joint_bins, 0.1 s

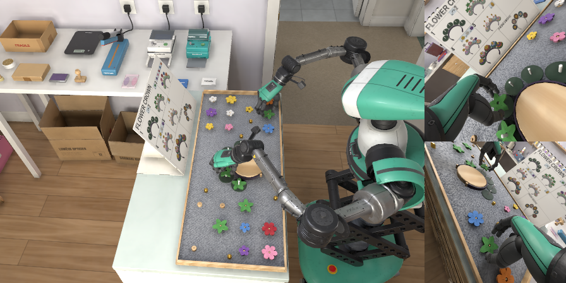R joints -33 84 52 131 90 -61 3, 434 -273 43, 0 1 -100, 83 56 1, 46, tips 15 16 125, 24 77 126, 6 77 125, -10 40 66, -21 39 60. L joints 113 38 -97 99 71 -63 50, 596 59 52, 0 0 -100, -95 30 0, 36, tips 15 -20 124, 24 -72 125, 6 -71 125, -10 -42 56, -22 -42 51. Torso joints 177. Base. Camera 515 883 1190, 10 -64 -76, -99 -9 -5

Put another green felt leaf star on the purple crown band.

127 128 127 127 127 129 127 122 128 128 128 128 128 128 128 128 128 128 128 128 128 128 128 128 128 128 128 128 128 128 58 128 128 128 128 128 128 128 128 128 128 128 128 128 128 128 128 128 128 128
